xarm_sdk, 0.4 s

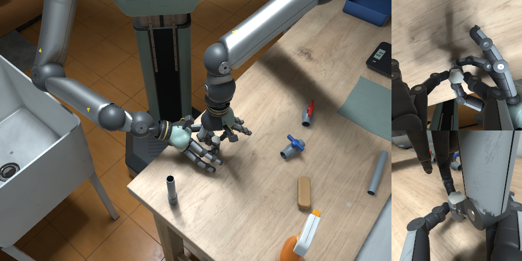R 507 139 51, 11 91 -39, 99 -11 4, 21, tips 0 -20 144, 23 78 145, 0 19 145, -23 78 145. L 508 142 78, 0 0 -100, 31 -95 0, 22, tips 0 20 145, 23 -100 132, 0 -20 146, -23 -97 134. Camera 1068 32 940, -57 5 -82, 9 100 0
right.set_servo_cartesian([506.8, 139.0, 51.4, 174.0, -66.8, 89.4])
right.set_gripper_position(143)
right.move_thumb(0.0, -19.8, 144.3)
right.move_index(23.0, 77.8, 145.3)
right.move_middle(0.0, 19.1, 145.5)
right.move_ring(-23.0, 78.0, 145.2)
left.set_servo_cartesian([507.6, 142.5, 77.6, -179.8, -0.1, 17.8])
left.set_gripper_position(147)
left.move_thumb(0.0, 19.8, 144.7)
left.move_index(23.0, -99.5, 131.8)
left.move_middle(0.0, -19.7, 146.3)
left.move_ring(-23.0, -97.3, 133.8)

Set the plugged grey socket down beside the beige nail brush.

right.set_servo_cartesian([506.7, 139.5, 51.6, 174.0, -66.8, 89.5])
right.set_gripper_position(42)
right.move_thumb(0.0, 6.7, 132.0)
right.move_index(23.0, 77.7, 145.4)
right.move_middle(0.0, -21.6, 120.7)
right.move_ring(-23.0, 77.9, 145.3)
left.set_servo_cartesian([507.7, 142.1, 77.5, -179.7, 0.1, 10.4])
left.set_gripper_position(41)
left.move_thumb(0.0, 11.2, 142.2)
left.move_index(23.0, -91.4, 137.9)
left.move_middle(0.0, -4.9, 140.9)
left.move_ring(-23.0, -96.1, 135.0)
